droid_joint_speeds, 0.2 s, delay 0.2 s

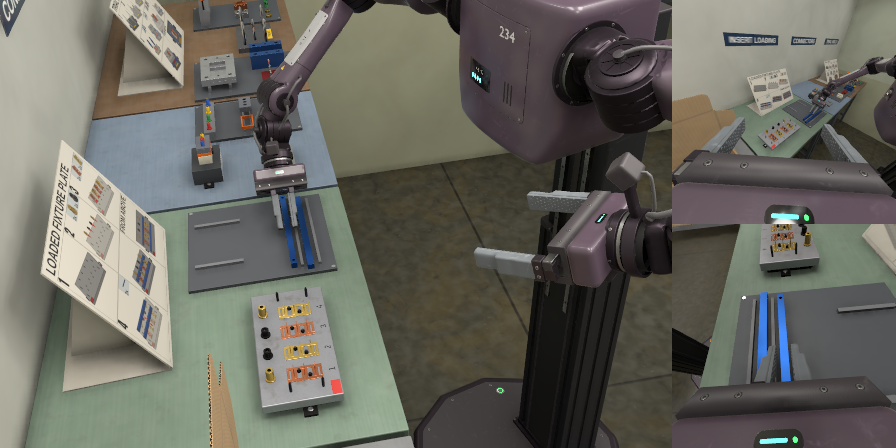R joints 40 76 -83 84 -29 37 -154, 406 -334 24, 19 71 -68, 96 -27 0, 20. L joints 61 130 -71 119 1 71 -94, 354 367 459, 43 -86 -29, -89 -45 3, 110. Torso joints 885. Base. Camera 781 919 991, -29 -74 -60, -91 41 -7

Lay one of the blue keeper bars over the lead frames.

[0.00, 0.00, 0.00, 0.00, 0.00, 0.00, 0.00, 1.00, 0.00, 0.00, 0.00, 0.00, 0.00, 0.00, 0.00, 0.00, 0.000, 0.000, 0.000, 0.00]
